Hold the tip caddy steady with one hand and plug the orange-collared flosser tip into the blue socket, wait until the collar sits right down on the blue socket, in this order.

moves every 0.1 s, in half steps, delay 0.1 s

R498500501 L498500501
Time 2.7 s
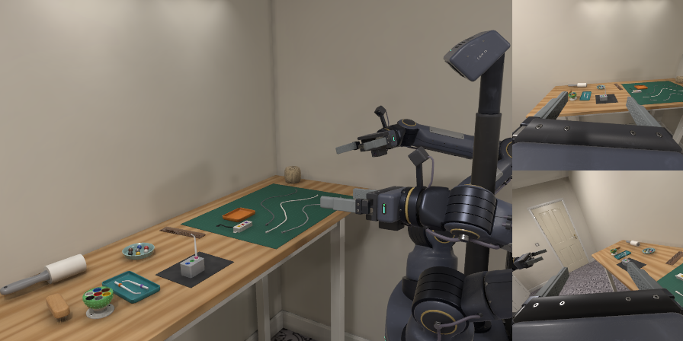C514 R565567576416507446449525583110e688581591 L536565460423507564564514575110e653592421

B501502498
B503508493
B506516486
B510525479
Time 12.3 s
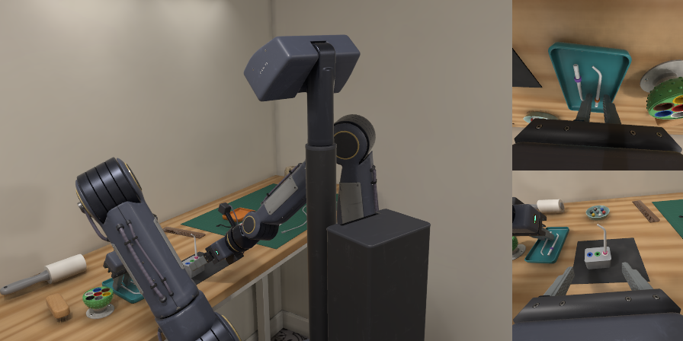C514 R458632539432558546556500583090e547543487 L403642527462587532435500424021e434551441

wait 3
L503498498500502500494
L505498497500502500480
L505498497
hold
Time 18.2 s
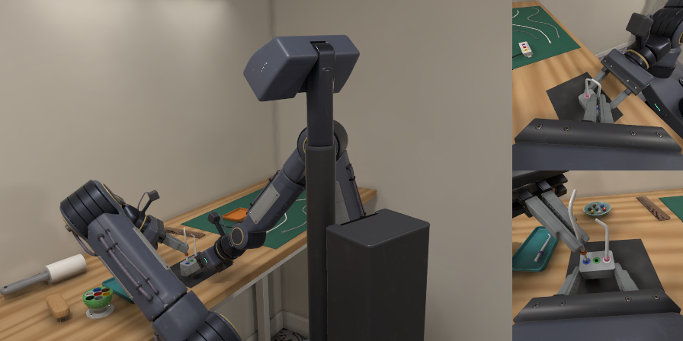C514 R450640545433557546557500582060e534545496 L447625542578560520525499403004e419566458

L502508499
L502510499
L502510499
L502510499
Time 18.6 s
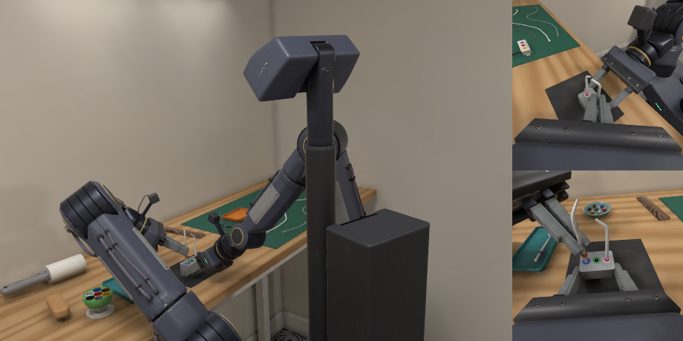C514 R450640545433557546557500582060e534545496 L447627542578560520525499403004e418566459

L502512499
L502512499
L502510499
L502510499
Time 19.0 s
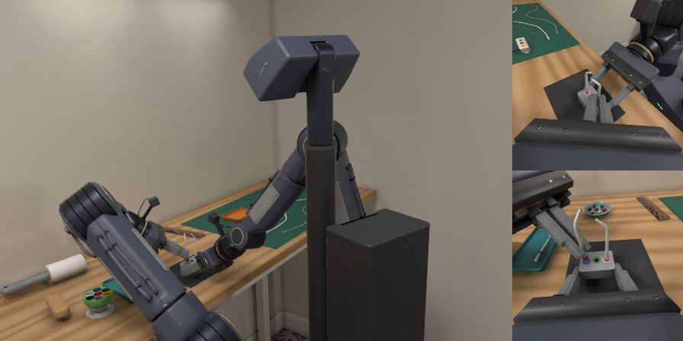C514 R450640545433557547557500582060e534545496 L447629542578560520525499403004e418567459

L502512499
L502512499
L502510499
L502508499
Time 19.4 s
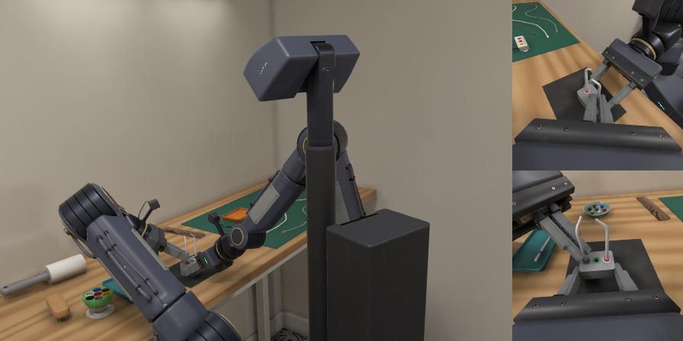C514 R450640545433557547557500582060e534545496 L447631542578559520525500403004e417567460

L502510499
L502498499
hold
hold
hold
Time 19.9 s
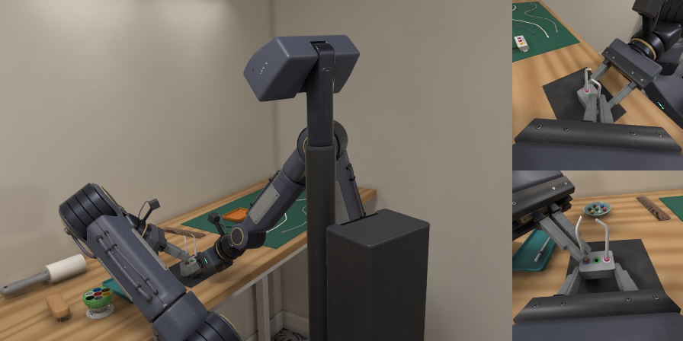C514 R450640545433557546557500582060e534545496 L447631542578560520525499403004e418567460

hold
hold
R502498499500500500517 L502500499500500500514
L502500499500500500509
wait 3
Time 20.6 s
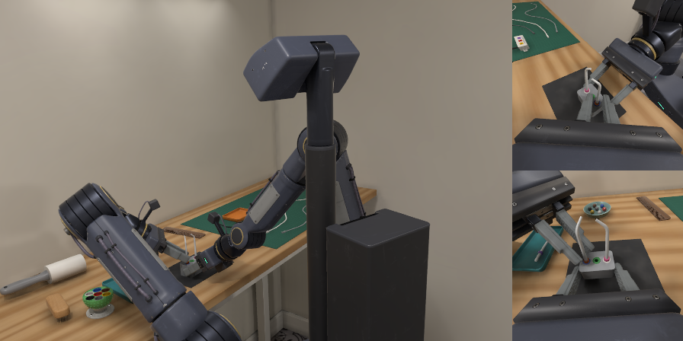C514 R450640545433557546557500582076e534545496 L447631542578560520525499403013e418567460

hold
R505496497 L499494498
R512492493 L491488496
R521482485 L480480493
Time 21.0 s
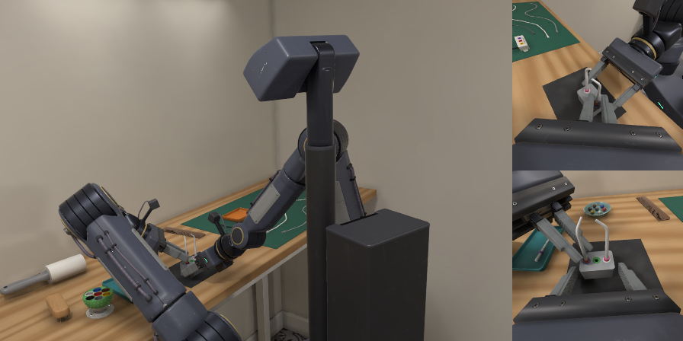C514 R451639544433557546557500582077e536545495 L445630542578560520525499403013e418567459

R530472480 L469470490
R536460474 L461460488
R541454471 L456454489
R543450470502500499519 L455450487500500500530
